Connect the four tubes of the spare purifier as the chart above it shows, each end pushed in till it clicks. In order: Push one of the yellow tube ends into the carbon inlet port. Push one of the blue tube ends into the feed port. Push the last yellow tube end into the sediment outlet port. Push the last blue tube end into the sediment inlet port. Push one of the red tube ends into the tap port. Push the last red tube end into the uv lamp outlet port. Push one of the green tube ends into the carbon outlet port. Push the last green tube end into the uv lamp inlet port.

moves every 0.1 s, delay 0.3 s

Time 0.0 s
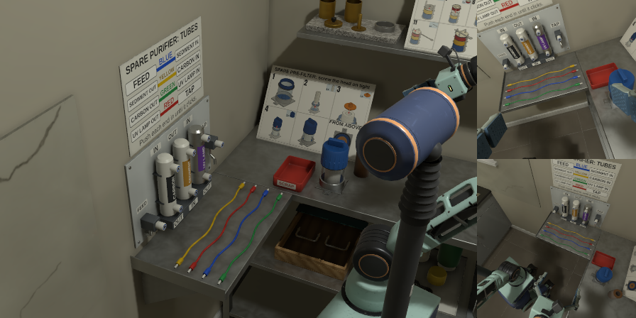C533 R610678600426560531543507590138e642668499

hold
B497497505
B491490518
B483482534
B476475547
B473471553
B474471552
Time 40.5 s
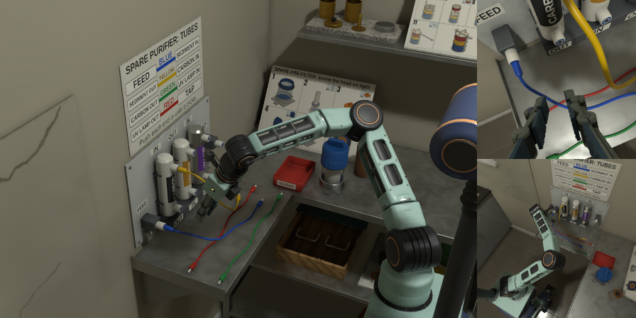C533 R481753580465589528563501578027e588683590

R538510522502517501500
R535514525502518501500
R529516528503517501500e513496497
R521517531503516501500e505500500
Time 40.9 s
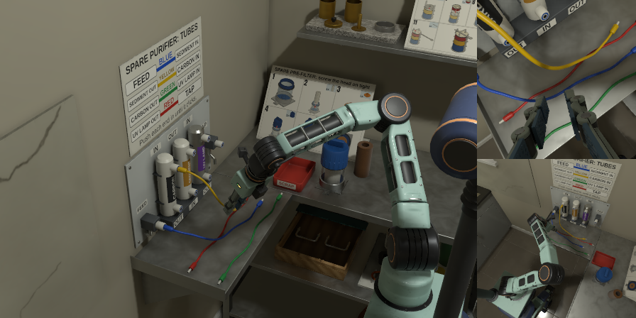C533 R500754588470587539579501561027e603677588

R510518537502515500500e495504504
R500517542502513500500e487509507
R494518544502512500500e482513509
R491518544503512501500e480515510
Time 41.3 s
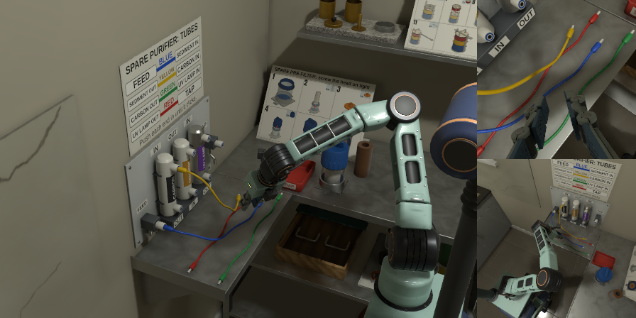C533 R509761601479585548592501540027e606677588

R490516543503512501500e479516510
R492515539503510501500e481516509
R494511529502507501500
R496507518501505500500
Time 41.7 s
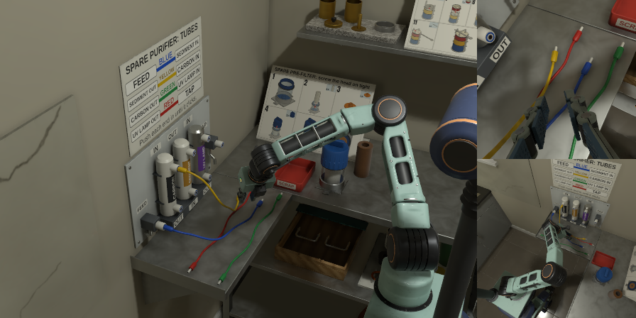C533 R506769620488583554597500522027e598683592

R498503509
hold
R500499500
hold
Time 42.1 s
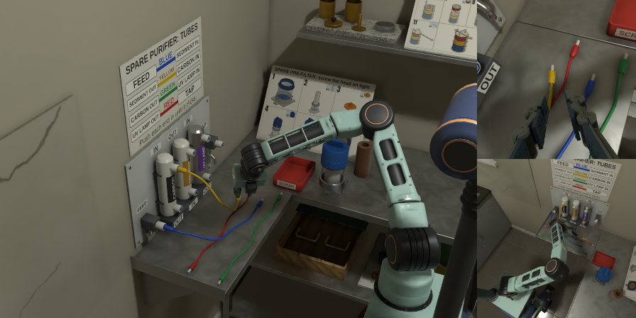C533 R504772629492583556599500514027e593687594

hold
hold
R498505505500502500494
R496511511500506500500
R493519519500510500500
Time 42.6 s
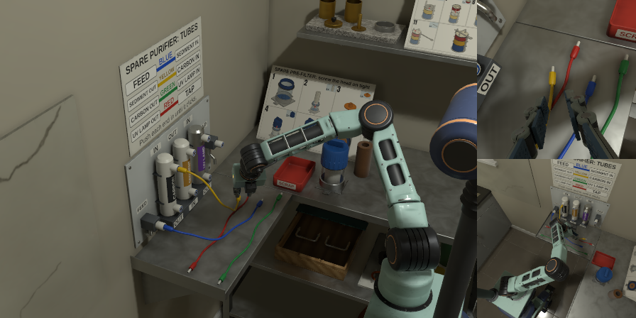C533 R504772629492582556599500514027e593687594

R491525526500513500500
R492525527499512500500
R494521523499509500500
R497513515500506501500
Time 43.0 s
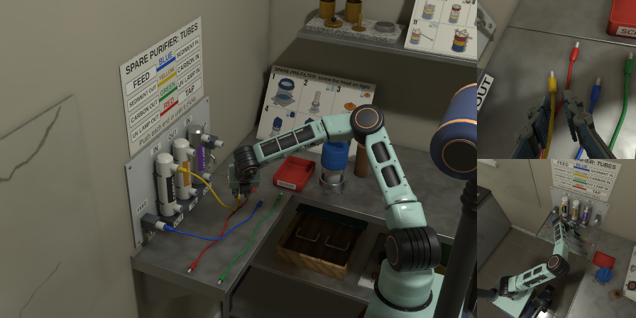C533 R502779637500582557600500501021e585694596

R498507508
R497502504e498505502
R495500502e497505502
R496502500
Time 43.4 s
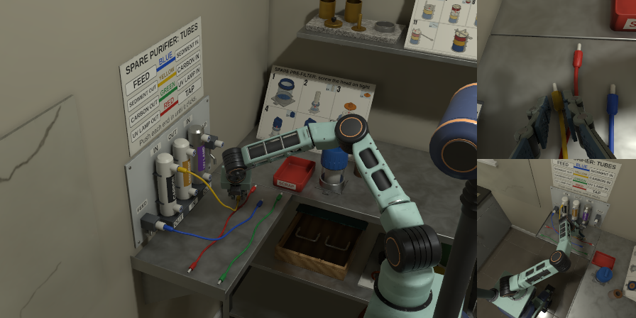C533 R500786644505583555600500491021e579700598

R498505499
R500506500
R500506500
R500504500
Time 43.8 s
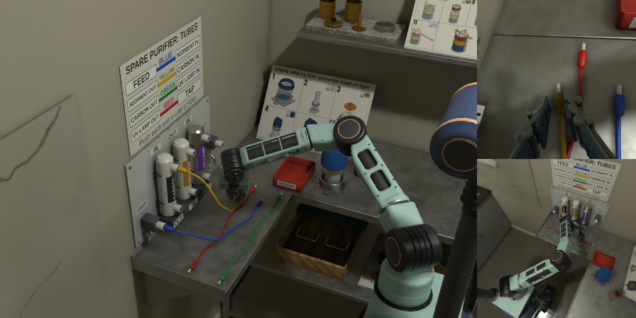C533 R499787645505583556600500491021e578702598

R500502500
hold
R500501500500500500479
hold
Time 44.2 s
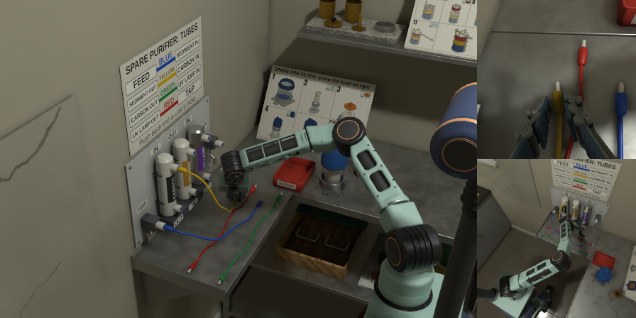C533 R499789645505583556600501491021e578703598

hold
hold
hold
hold
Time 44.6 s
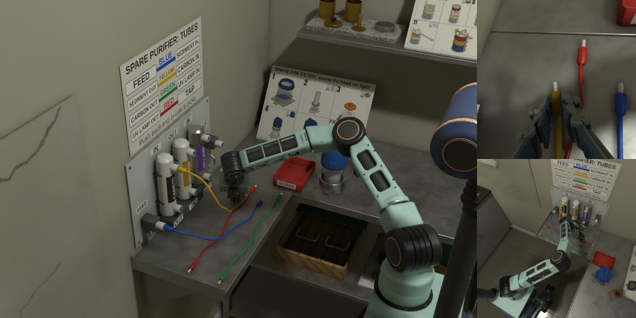C533 R499789645505583556600500491014e578703598

hold
hold
R500496499500498500500
R499489497500495500500
R498478494501491500500
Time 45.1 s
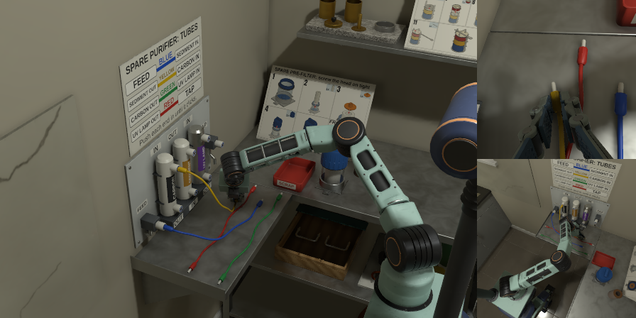C533 R499789645505583556600500491013e578703598

R497471490500488500500
R495468487500485500500
R493467484500483500500e521481495
R492467483500482500500e521483495
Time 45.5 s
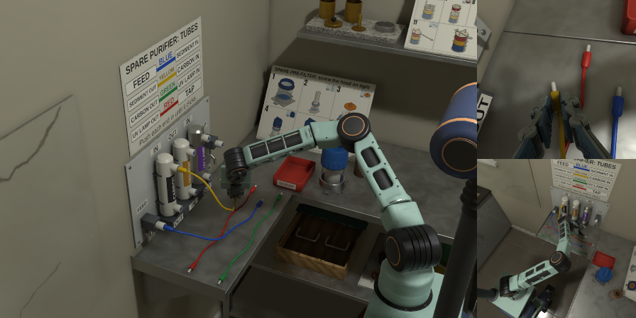C533 R498781642498582557600500504013e583697597

R492467483500482500500e520485495
R492467483501482500500e520486495
R492467483501482500500
R492467483500482500500
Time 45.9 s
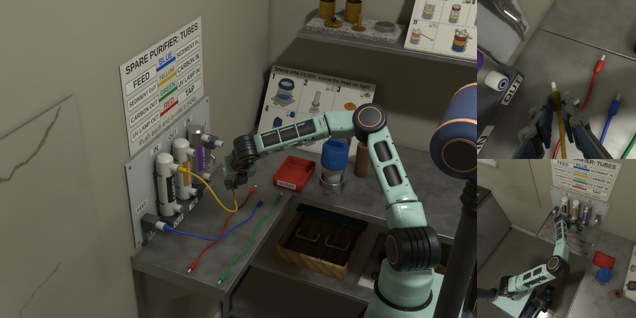C533 R495766635483582554595500530013e592689595

R492467483500482500500
R492467483500482500500
R492467483500482500500e516498500
R492468483500482501500e514501502
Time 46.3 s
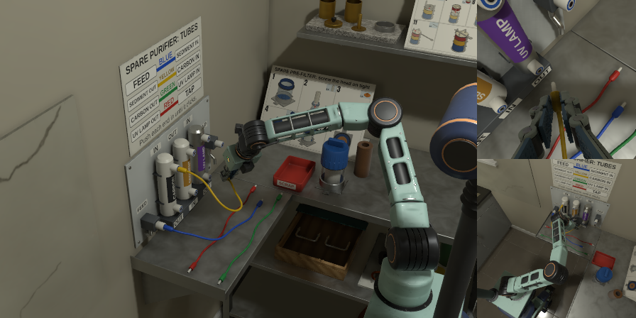C533 R491752627469582548584500555014e600683592

R492469484500482501500e512502502
R490470485501482501500e507504502
R488472487501483500500e501506504
R484479493500485500500
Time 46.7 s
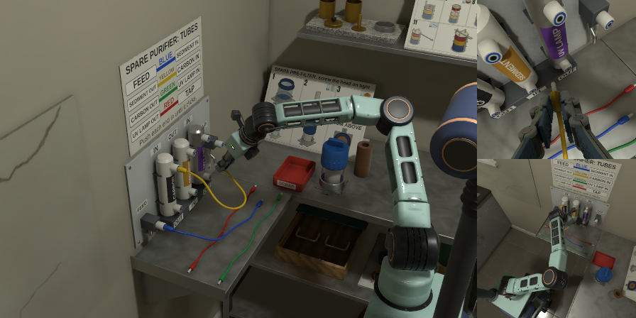C533 R488738620456582538566500575014e606683592

R481487499500487501500
R484494502500490501500
R489497502500494501500
hold
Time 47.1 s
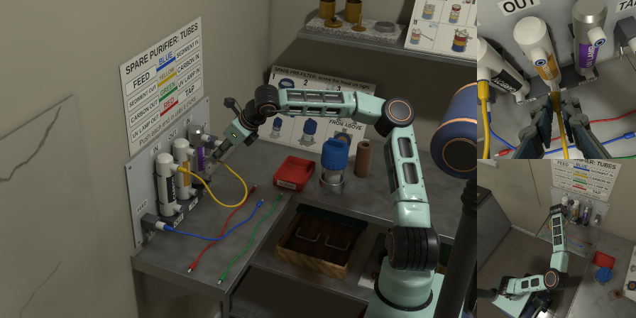C533 R481728616449581527547500588014e603686595

hold
R500500500501500500500
hold
R499500501
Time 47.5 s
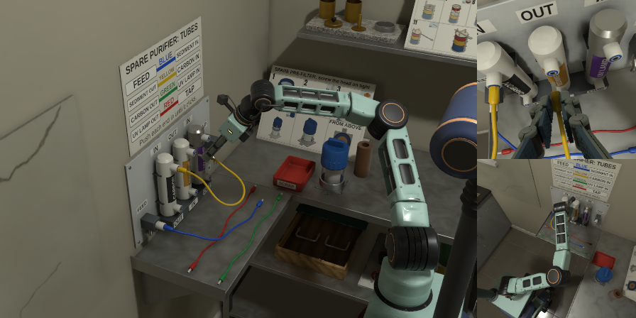C533 R478728617447581524542500591014e602688596

R497500503
R494499505
R493499505
R494500504
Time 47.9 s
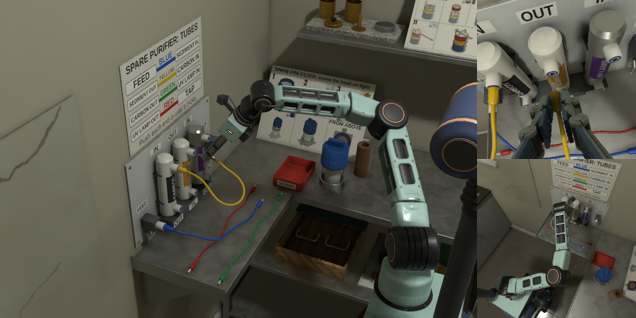C533 R478727617447581525542499591014e601688596

R493500503
R492500503
R495500503
hold
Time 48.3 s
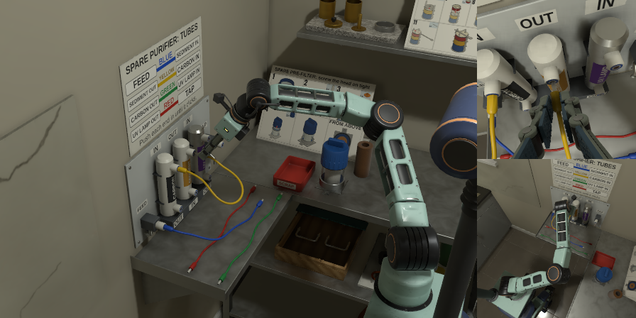C533 R475727619447581525542500591014e597689596

hold
R494500503
R490500505
R488500506
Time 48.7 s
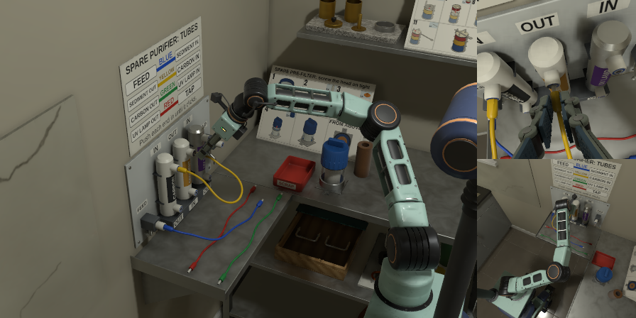C533 R474727620447581525542499591013e596689596

R487500507
hold
hold
R497500502
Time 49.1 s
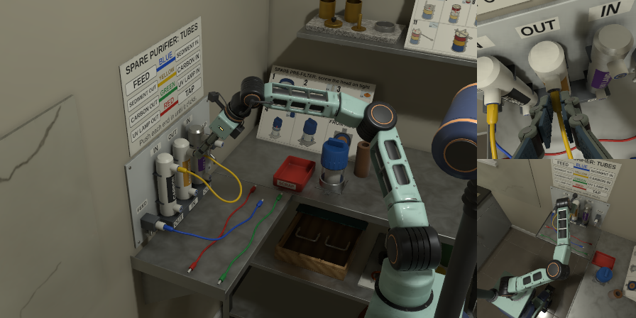C533 R472727621448582524542500591013e592689595

R501500500
R502500499
hold
hold
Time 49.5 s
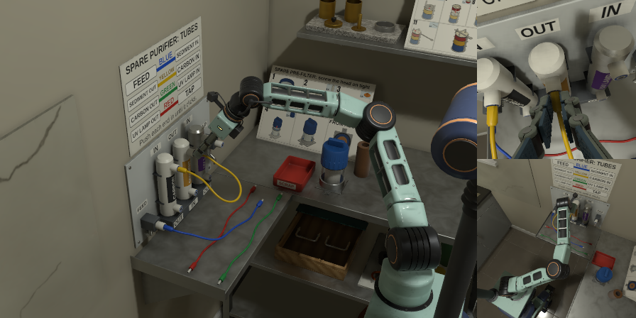C533 R472727621447581525542499591013e594689595

R502499499500500500513
hold
hold
hold
hold
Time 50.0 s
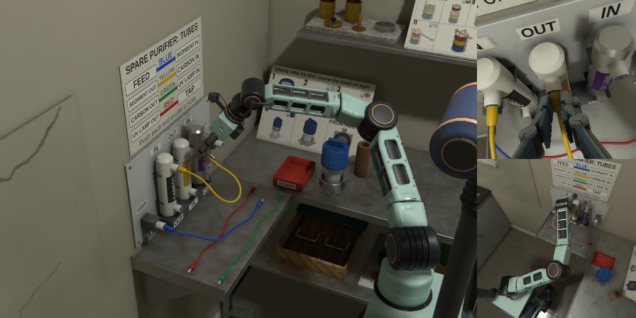C533 R472727620447581525542499591017e595689595

R503497499
R506492497
R513486494500501500500
R520482491500503500500
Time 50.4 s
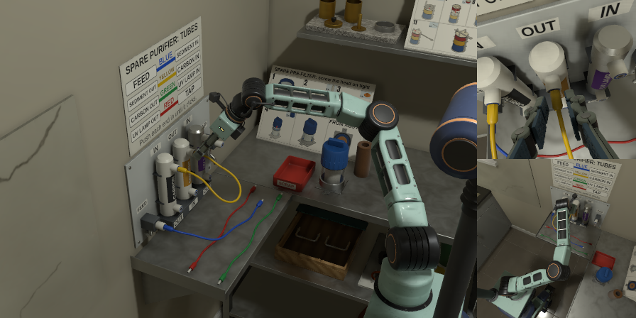C533 R472727620447581525542499591027e595689595

R527484490500507500500e522486492
R533488489499511499500
R537494490499515499500
R539497490499517499500
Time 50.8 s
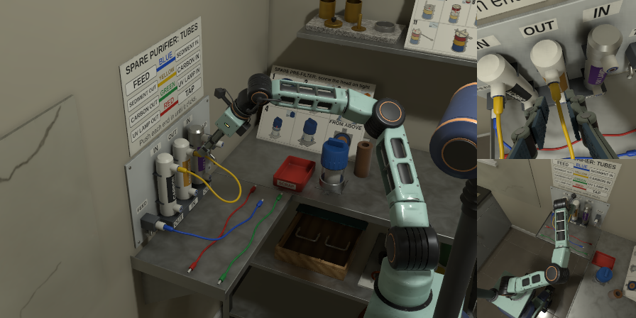C533 R479721617447581527545499589027e603684593

R538501491499518499500
R537507494499519499500
R533516498499519499500
R530524501499519498500e508490488
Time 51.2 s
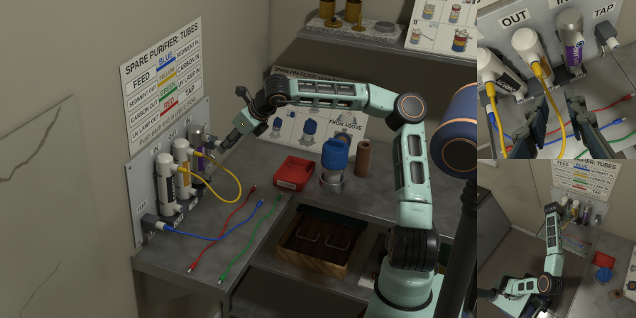C533 R495718613455581538564500577027e615674585

R527530504499519498500
R525533505499518499500
R524536504499517499500
R522539503499517499500
